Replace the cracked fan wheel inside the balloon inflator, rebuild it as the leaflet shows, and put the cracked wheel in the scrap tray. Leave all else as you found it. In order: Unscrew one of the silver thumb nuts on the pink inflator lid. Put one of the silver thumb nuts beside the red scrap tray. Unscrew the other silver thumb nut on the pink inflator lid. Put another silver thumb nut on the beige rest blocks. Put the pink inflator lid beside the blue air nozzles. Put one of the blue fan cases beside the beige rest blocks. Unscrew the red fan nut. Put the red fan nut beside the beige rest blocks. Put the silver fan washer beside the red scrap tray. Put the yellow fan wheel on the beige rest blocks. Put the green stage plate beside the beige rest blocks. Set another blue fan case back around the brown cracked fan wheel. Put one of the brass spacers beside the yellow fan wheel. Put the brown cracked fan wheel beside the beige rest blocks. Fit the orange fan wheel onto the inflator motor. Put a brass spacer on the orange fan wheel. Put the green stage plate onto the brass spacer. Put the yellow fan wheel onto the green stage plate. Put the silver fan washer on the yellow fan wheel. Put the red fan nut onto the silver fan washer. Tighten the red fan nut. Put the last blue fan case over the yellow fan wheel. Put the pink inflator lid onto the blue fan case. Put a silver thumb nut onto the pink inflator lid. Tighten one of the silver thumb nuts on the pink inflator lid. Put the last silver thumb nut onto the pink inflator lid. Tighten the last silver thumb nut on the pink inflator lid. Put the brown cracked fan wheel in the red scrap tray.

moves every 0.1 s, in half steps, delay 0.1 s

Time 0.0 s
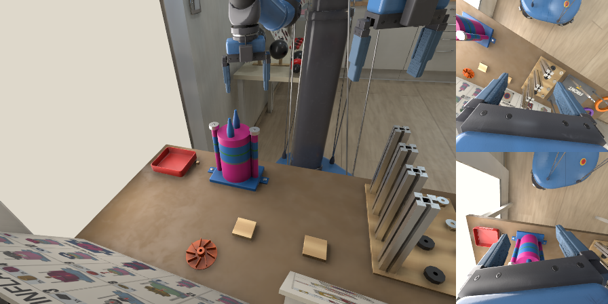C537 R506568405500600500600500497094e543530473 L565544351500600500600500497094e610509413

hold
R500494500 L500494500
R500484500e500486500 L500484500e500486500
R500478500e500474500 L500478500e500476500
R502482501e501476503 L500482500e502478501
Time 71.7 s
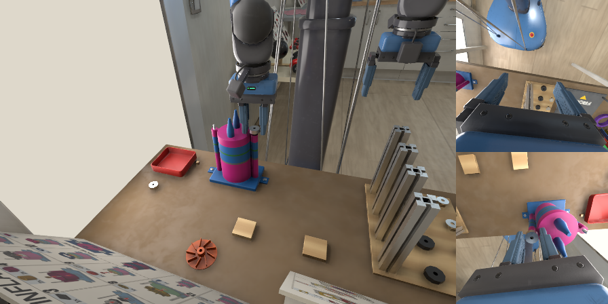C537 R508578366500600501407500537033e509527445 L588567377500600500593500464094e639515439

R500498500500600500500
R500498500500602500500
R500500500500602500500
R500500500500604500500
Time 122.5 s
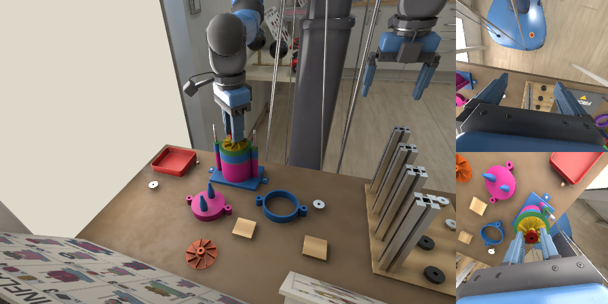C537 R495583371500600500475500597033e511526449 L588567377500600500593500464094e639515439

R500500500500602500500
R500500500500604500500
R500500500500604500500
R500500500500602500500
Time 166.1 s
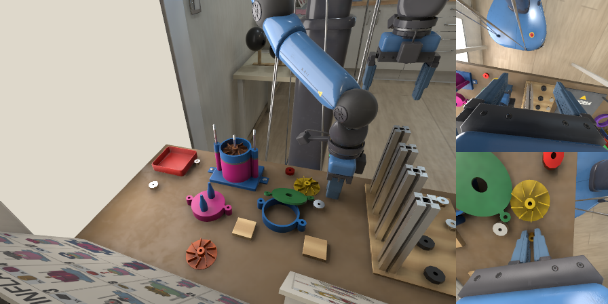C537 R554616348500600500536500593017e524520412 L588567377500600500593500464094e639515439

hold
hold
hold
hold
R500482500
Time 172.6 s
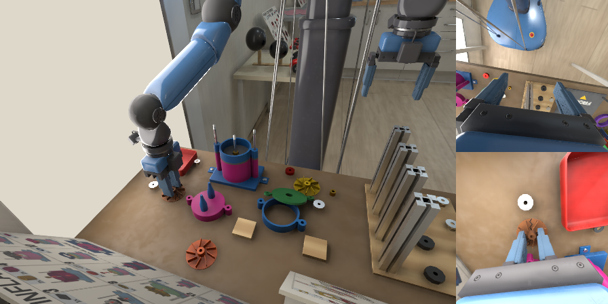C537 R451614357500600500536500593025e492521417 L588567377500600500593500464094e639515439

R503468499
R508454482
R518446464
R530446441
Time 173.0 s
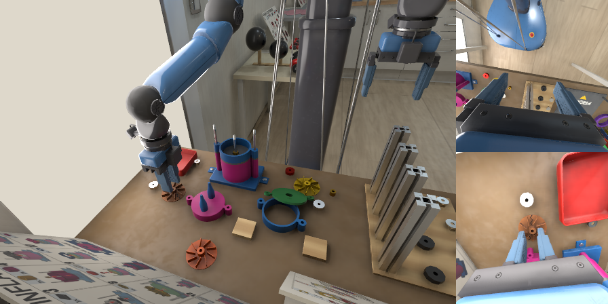C537 R453606355500600500536500593025e494522418 L588567377500600500593500464094e639515439

R538452424
R542458413
R544464411
R546468412
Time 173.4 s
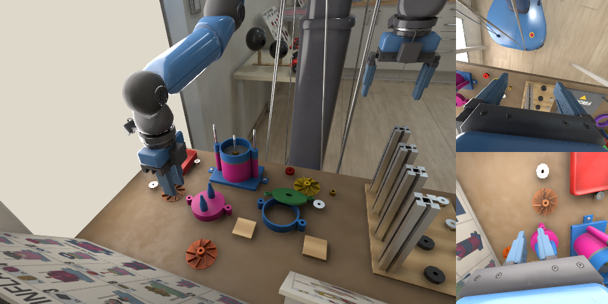C537 R461596338499600500536500593025e494518407 L588567377500600500593500464094e639515439

R546472412
R543476415
R538482424
R527492444
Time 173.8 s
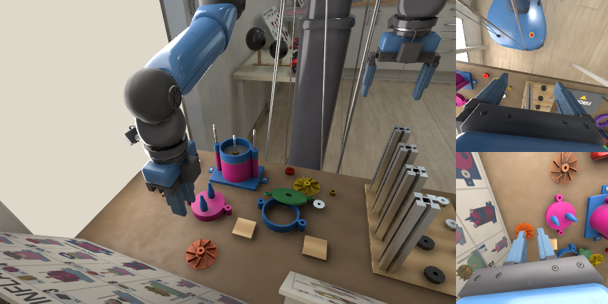C537 R471591319500600500536500593025e494509391 L588567377500600500593500464094e639515439

R518500466
R509500484
R502498494
hold
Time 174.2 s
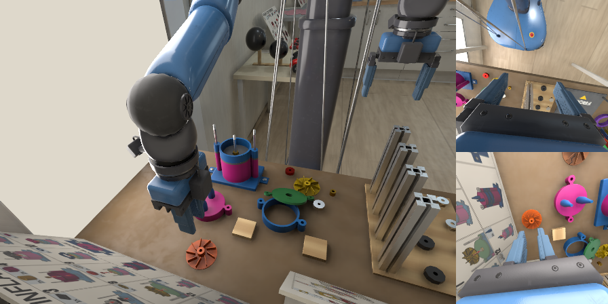C537 R475591312500600500536500593025e494505385 L588567377500600500593500464094e639515439

hold
hold
hold
R500504500 L500504500
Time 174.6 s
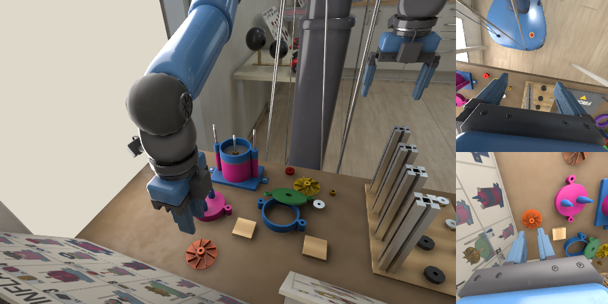C537 R474590312500600500536500593025e494505385 L588567377500600500593500464094e639515439

R500516500e500516500 L500516500e500516500
R500532500e500536500 L500532500e500534500
R499544502e500542500 L500544500e500544500
R500550500e498536493 L500550500e500540500
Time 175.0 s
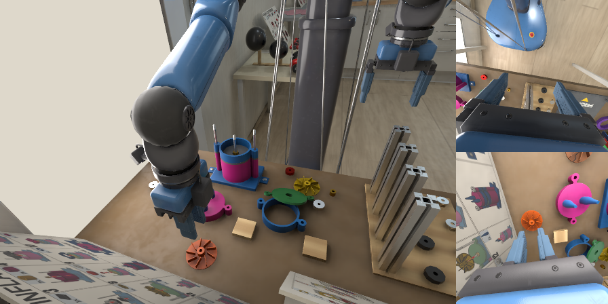C537 R474597313500600500536500593025e494510385 L588573377500600500593500464094e639521439

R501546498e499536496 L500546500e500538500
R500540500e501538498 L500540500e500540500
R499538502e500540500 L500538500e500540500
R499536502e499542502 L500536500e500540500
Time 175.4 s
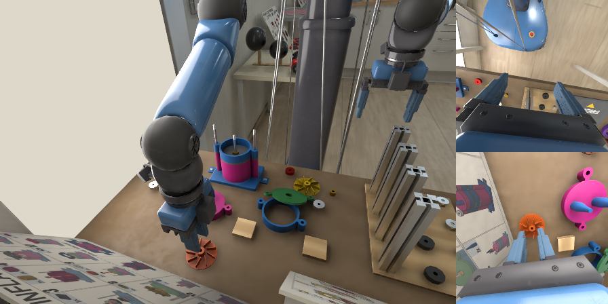C537 R474607312500600500536500593025e494519384 L588583377500600500593500464094e639530439

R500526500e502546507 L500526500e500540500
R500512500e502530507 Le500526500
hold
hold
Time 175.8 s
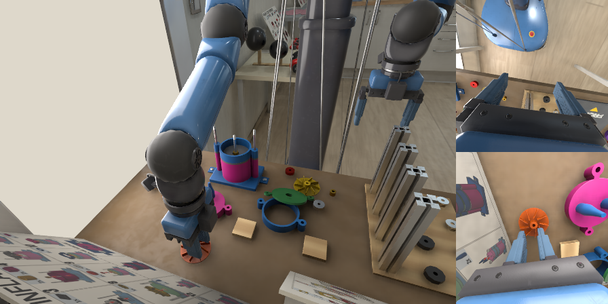C537 R474610312500600500536500593025e494525385 L588586377500600500593500464094e638535439

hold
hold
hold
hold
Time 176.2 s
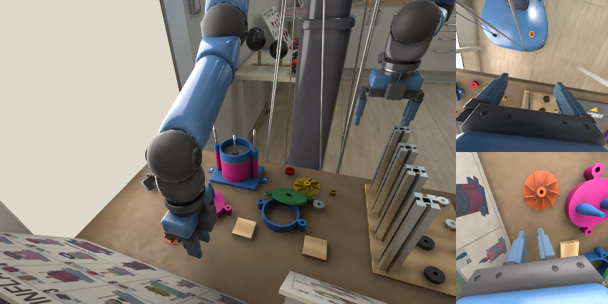C537 R474610312500600500536500593025e494525385 L588587377500600500593500464094e638535439

hold
hold
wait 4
R490498511
R477496526
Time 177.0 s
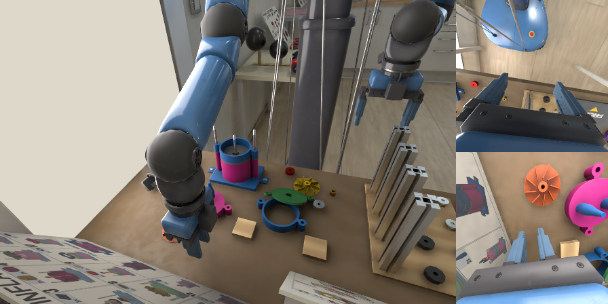C537 R474610313500600500536500593025e494526386 L588587377500600500593500464094e638535439

R461496540 L499500502
R452494549
R449496551
R453500546
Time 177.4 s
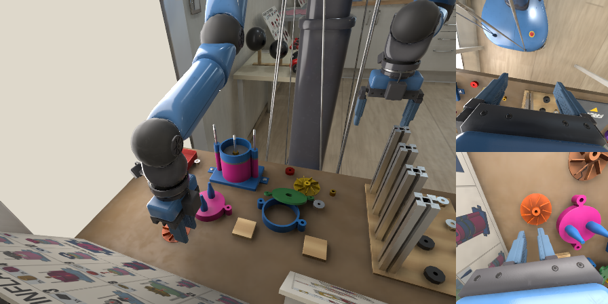C537 R464609323500600500536500593025e492532396 L588587377500600500593500464094e639535438

R466506533
R480508521
R491504508
R497502503
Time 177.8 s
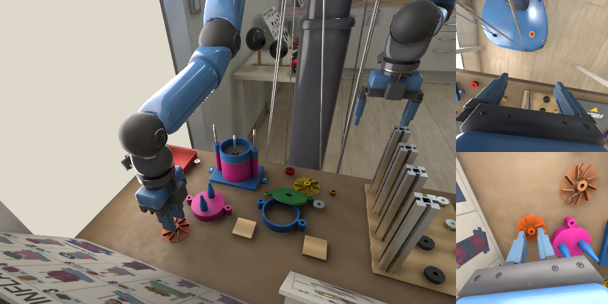C537 R459610328500600500536500593025e490533399 L588587377500600500593500464094e639535438

hold
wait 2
R500510500
R500520500501500498500
R501516498
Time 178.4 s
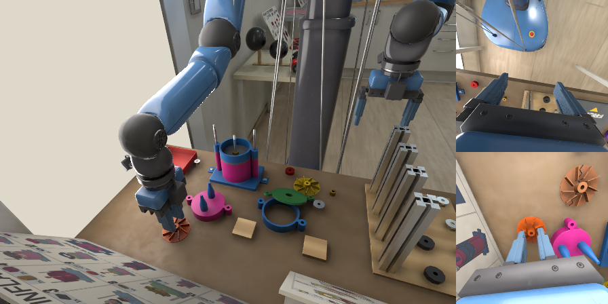C537 R458612328500600500536500593025e490533398 L588587377500600500593500464094e639535438

R501508498
R500504500
hold
R500500500
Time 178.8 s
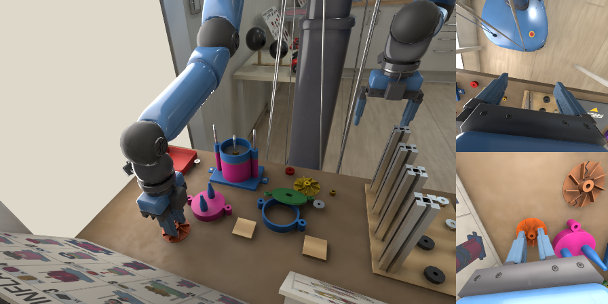C537 R458614328501600500536500593025e489532398 L588587377500600500593500464094e639535438

R500500500500500500486
hold
hold
hold
hold
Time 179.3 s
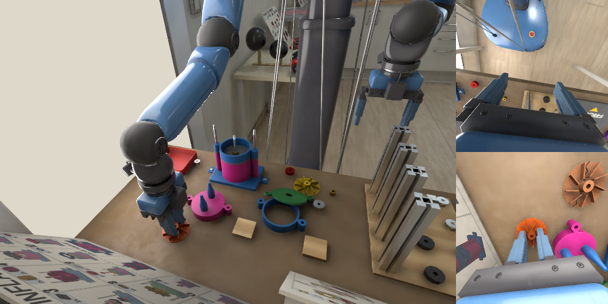C537 R458614328501600500536500593015e489532398 L588587377500600500593500464094e639535438

hold
R500500500500500500496
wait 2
R500496500 L500496500
R500484500e502486501 L500484500e500484500
R500468500e502468501 L500468500e500466500
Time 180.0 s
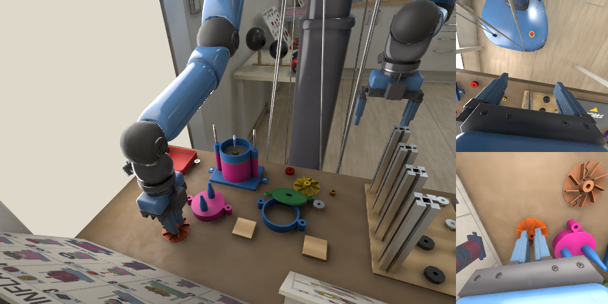C537 R458614328501600500536500593015e489531398 L588586377500600500593500464094e639534438

R500454500e501460503 L500454500e500458500
R502450501e503462503 L502450501e498460499
R502454501e501462503 L500454500e500460500
R500458500e500460500 L500460500e500460500
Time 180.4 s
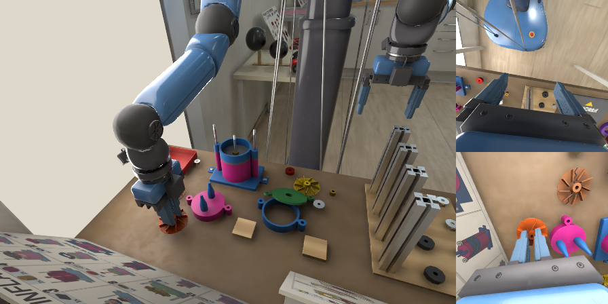C537 R459604328501600500536500593015e490523398 L588576377500600500593500464094e638525438

R498460499e500460500 L500462500e500460500
R498462499e500460500 L500462500e500460500
R500468500e499458497 L500468500e500460500
R500482500e499468497 L500482500e502468501
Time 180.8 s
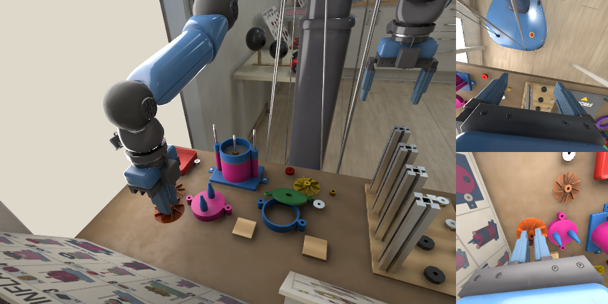C537 R458595328501600500536500593015e489514398 L588567377500600500593500464094e638516438

hold
hold
hold
hold
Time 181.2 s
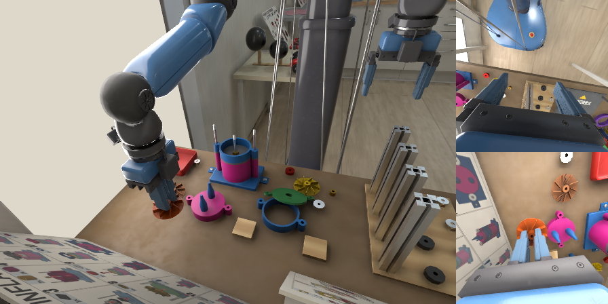C537 R458594328501600500536500593015e489512398 L588566377500600500593500464094e639515439

R512492515
R526484530
R538476544
R549470556
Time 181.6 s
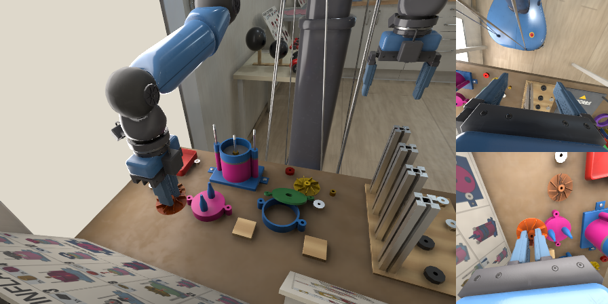C537 R462592332500600500536500593015e494517406 L588566377500600500593500464094e638515439

R556468565
R561466569
R561466569
R561468569
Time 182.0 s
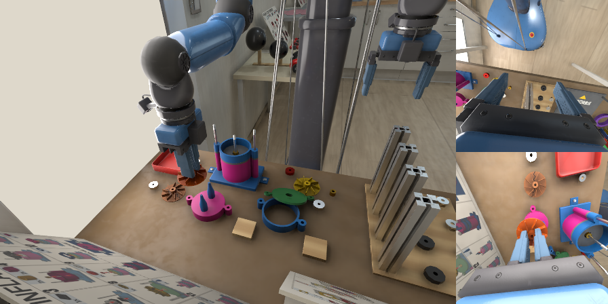C537 R476583348500600500536500593015e503524424 L588566377500600500593500464094e638515439

R563470571500500500500
R563472571
R560476566
R554482560
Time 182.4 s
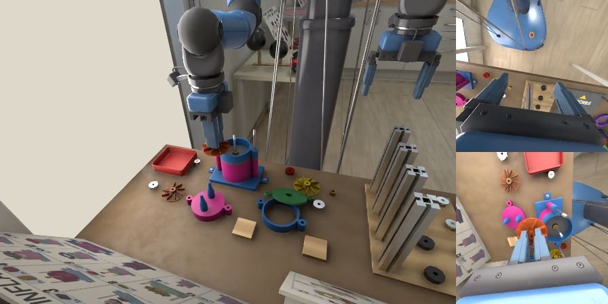C537 R487578362500600499536501593015e509526441 L588566377500600500593500464094e638515439

R539496547
R526508530
R515512513
R505510504
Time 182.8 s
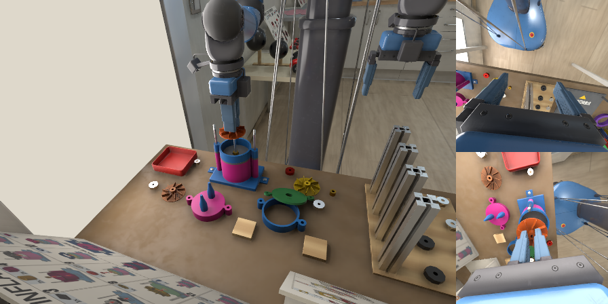C537 R495577371500600500536500593015e511526449 L588566377500600500593500464094e638515439

R500506500 L500500500
hold
hold
hold
hold
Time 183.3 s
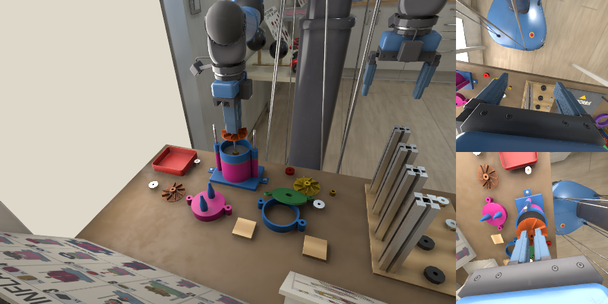C537 R495578371500600500536500593015e511526449 L588566377500600500593500464094e639515439

R498502499502500501500
R498504499
R500504500
R500504500
R500506500499500502500
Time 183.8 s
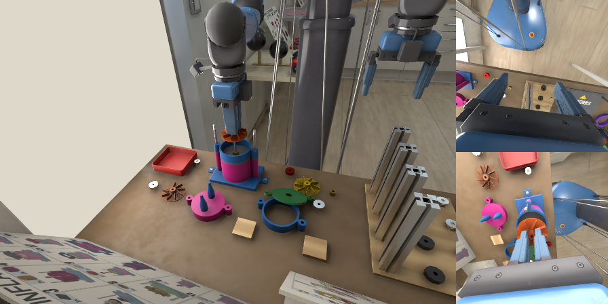C537 R495579371500600501536499593015e511526449 L588566377500600500593500464094e639515439

R502506501500500506500
R503508499503500509500
R503508499505498510500
R503508499
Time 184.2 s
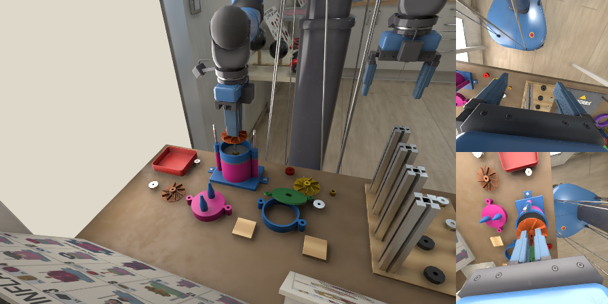C537 R496581371495600502536500593015e510526448 L588566377500600500593500464094e639515439

R503510499
R500512500499500497500
R497510501496500492500
R495508503496500488500
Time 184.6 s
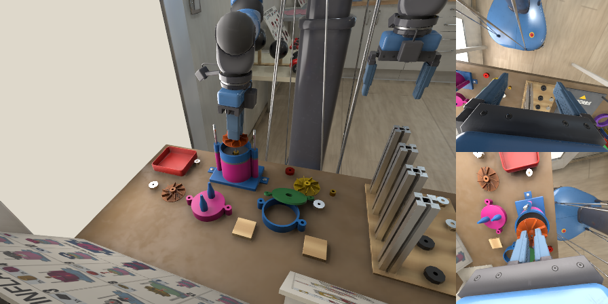C537 R496584370495600502536500593015e510526449 L588566377500600500593500464094e639515439

R497508501496500492500
R500510500
R500510500
R500510500
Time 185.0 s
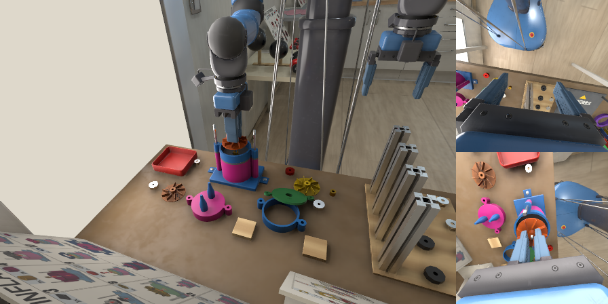C537 R495586371499600500536500593015e511526449 L588566377500600500593500464094e639515439

R500510500
R499510502
R499510502
R500512500
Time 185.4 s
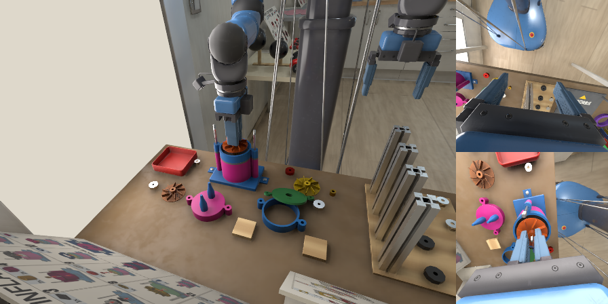C537 R495588371499600500536500593015e511526449 L588566377500600500593500464094e639515439

R500512500
R500510500
R500510500
R500510500
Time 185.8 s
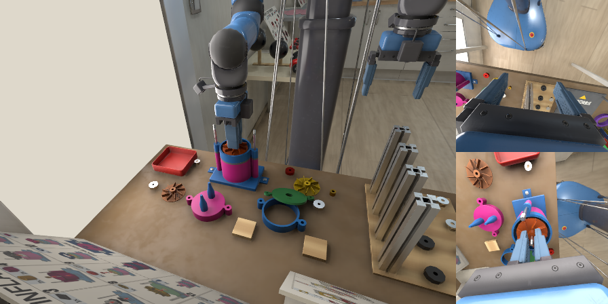C537 R495591371499600500536500593015e511526449 L588566377500600500593500464094e639515439

R500510500
R500508500501502498514
R500504500501502498510
R500502500500500500500
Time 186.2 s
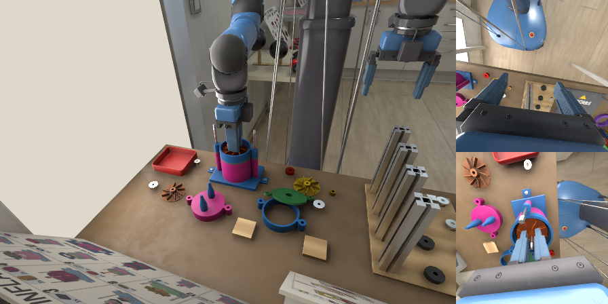C537 R495593371500600500536500593015e511526449 L588566377500600500593500464094e639515439

R500500500
hold
hold
hold
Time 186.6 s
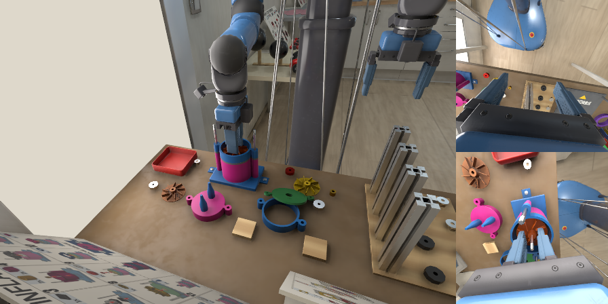C537 R495593371500600500536500593025e511526449 L588566377500600500593500464094e639515439

hold
R500484500
R500466500
R500450500
R503442499500500500503
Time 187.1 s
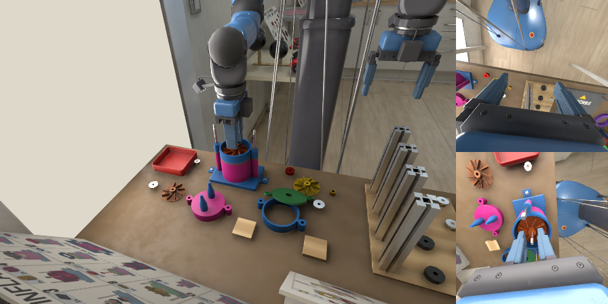C537 R495586371500600500536500593025e511526449 L588566377500600500593500464094e639515439

R515464494
R532496487
R551518479
R568528474500500500496
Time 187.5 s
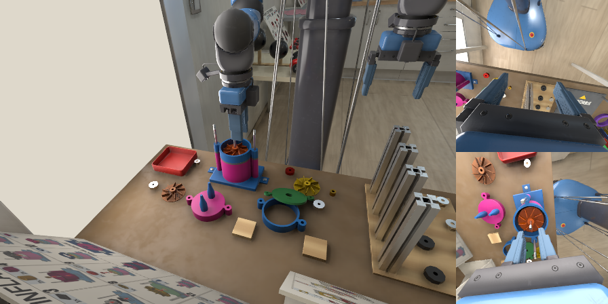C537 R502583368499600500536500593028e510526448 L588566377500600500593500464094e639515439

R577536471
R583540466
R585540465501500498506
R585540467
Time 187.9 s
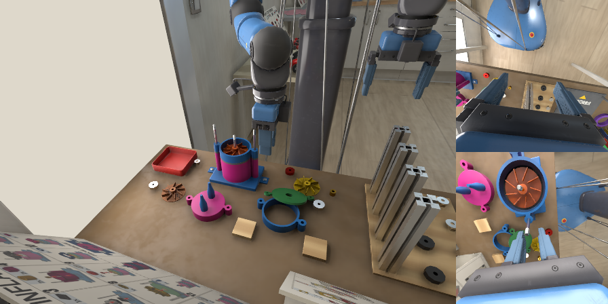C537 R520592361499600501536500593024e510526440 L588566377500600500593500464094e639515439

R585542467
R585544467498500499500
R583544466
R582544468
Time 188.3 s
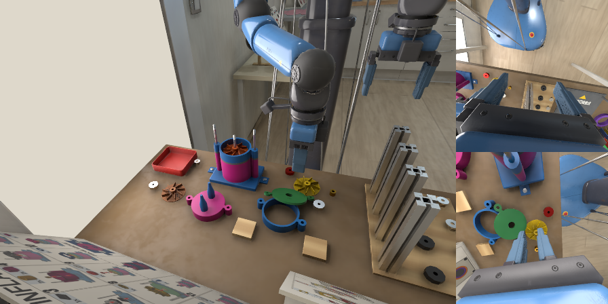C537 R538601354499600501536500593024e514525428 L588566377500600500593500464094e639515439

R575542470
R565538475
R546530482
R527520488
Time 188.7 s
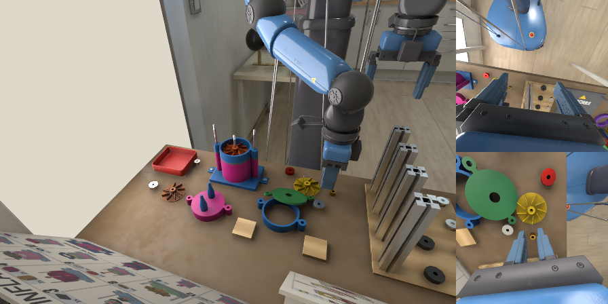C537 R552610349499600500536500593024e522522416 L588566377500600500593500464094e639515439

R513510494
hold
hold
hold
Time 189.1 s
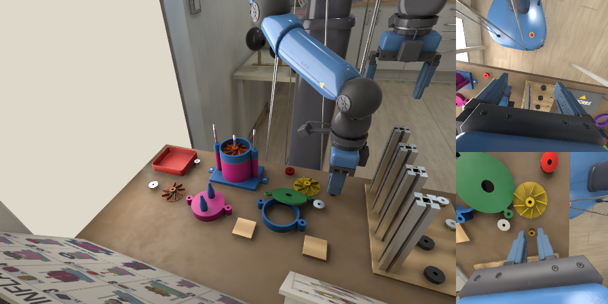C537 R554611348499600500536500593024e523521415 L588566377500600500593500464094e639515439

hold
R500514500
R500526500
R500524500
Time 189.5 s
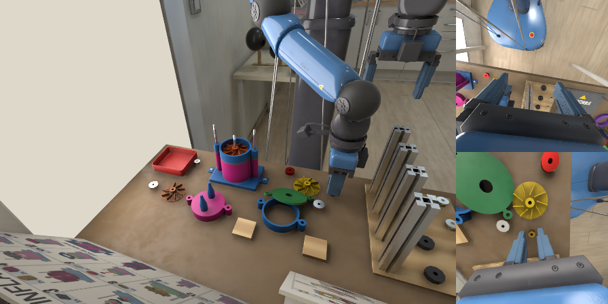C537 R554614348499600500536500593024e523520413 L588566377500600500593500464094e639515439

R500516500
R500508500
hold
hold
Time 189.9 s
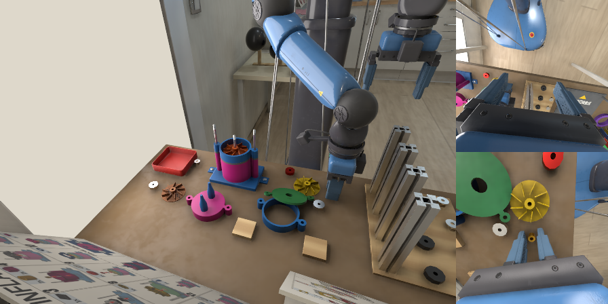C537 R554616348499600500536500593024e524520412 L588566377500600500593500464094e639515439

R500498500501500498486
hold
R500500500
hold
hold
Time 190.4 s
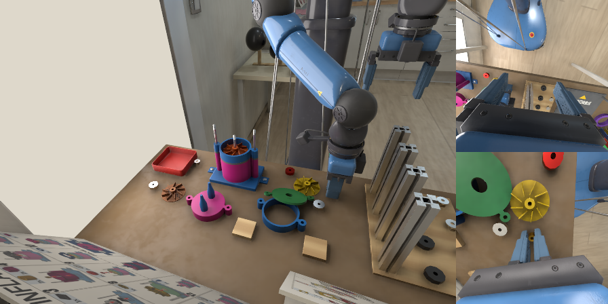C537 R554616348500600500536499593013e524520412 L588566377500600500593500464094e639515439

hold
R500486500
R497466501
R487444506
R473428512
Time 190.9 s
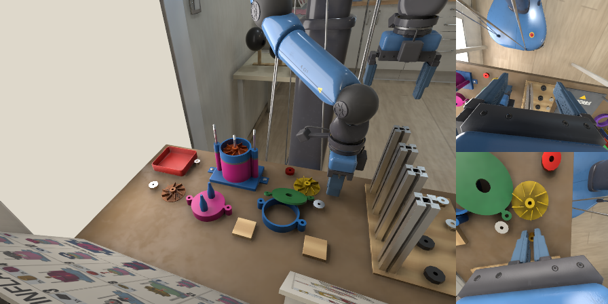C537 R553611348500600500536500593013e521522416 L588566377500600500593500464094e639515439

R454420518
R439420524
R429426529
R423430529
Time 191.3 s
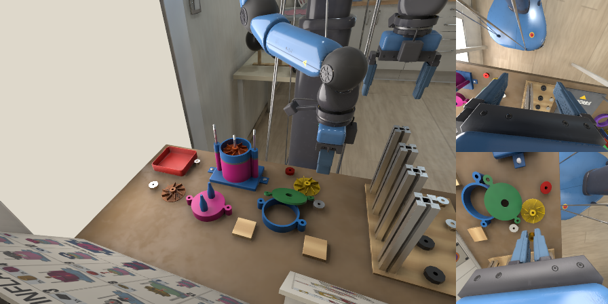C537 R543594353501600500536500593013e514525429 L588566377500600500593500464094e638515439

R418434530
R417438534
R415444535
R410450535
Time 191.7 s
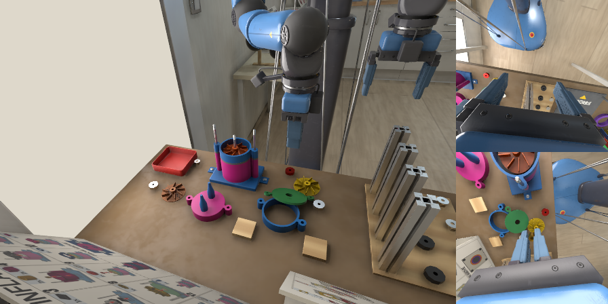C537 R525580359501600500536500593013e510526439 L588566377500600500593500464094e639515439

R406458536
R405470538
R410492535
R422514531
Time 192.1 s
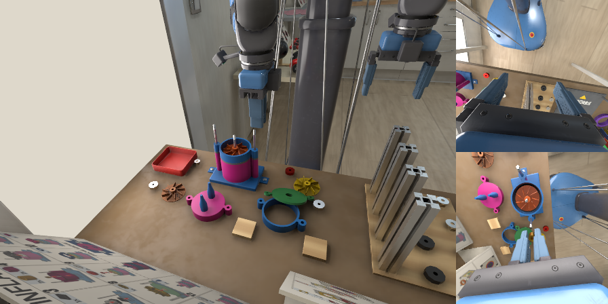C537 R505572367501600500536499593013e510526446 L588566377500600500593500464094e639515439

R447534520
R473546510
R489536503
R496518501
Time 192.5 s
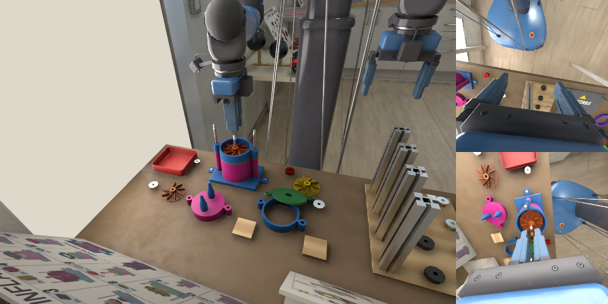C537 R495579371501600501536499593013e511526449 L588566377500600500593500464094e639515439

R500506500
hold
hold
hold
